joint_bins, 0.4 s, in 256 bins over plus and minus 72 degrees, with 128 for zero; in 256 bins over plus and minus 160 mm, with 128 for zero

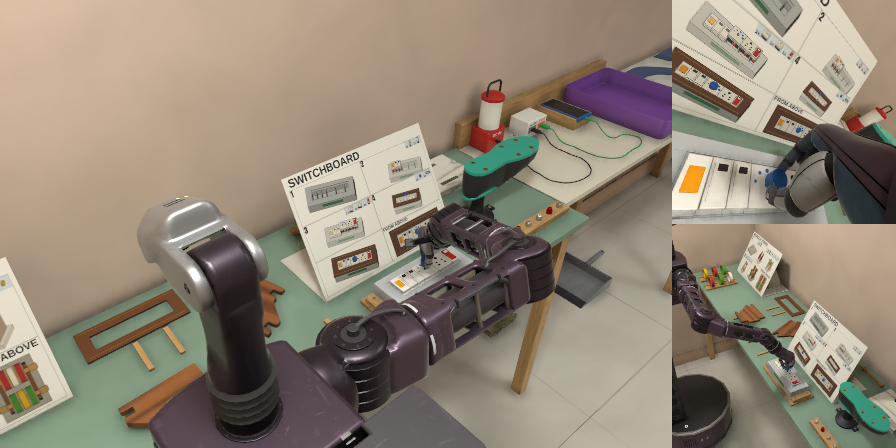R joints 85 100 -106 82 77 -33 24, 355 -624 875, 0 -2 -100, 85 -53 1, 9, tips 13 24 104, 13 54 105, 6 38 52, -9 36 47, -18 35 43. Torso joints 640. Base. Camera -277 138 1713, 62 -50 -60, -64 -77 -2

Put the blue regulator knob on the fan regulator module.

127 127 127 127 127 129 129 0 128 128 128 128 128 128 128 128 128 128 128 128 128 128 128 128 128 128 128
